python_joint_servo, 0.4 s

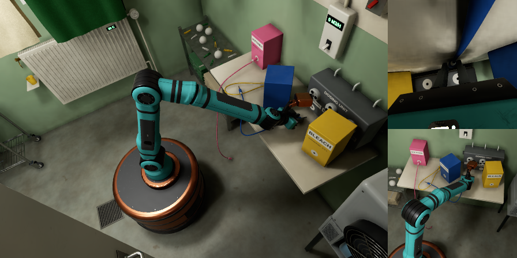R joints 12 12 112 82 22 -98, 880 -82 816, 80 22 -56, -27 96 0, 21. Base. Camera 434 -787 1888, -6 59 -80, 97 -15 -19
arm.servo_j([0.201, 0.213, 1.948, 1.435, 0.386, -1.704])
arm.gripper.move(0.021)
base.move(0.000, 0.000, 0.000)

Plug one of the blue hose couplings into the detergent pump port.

arm.servo_j([0.203, 0.207, 1.957, 1.442, 0.388, -1.713])
